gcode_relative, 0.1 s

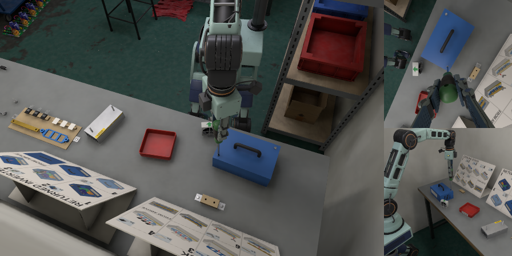R 582 37 243, 0 1 -100, 86 51 1, 30. Base. Camera 976 63 875, -52 -14 -84, -18 98 -5

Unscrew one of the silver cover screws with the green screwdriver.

G91 G1 X0.0 Y0.6 Z-1.0 A-0.1 B-0.1 C12.1 S0.0
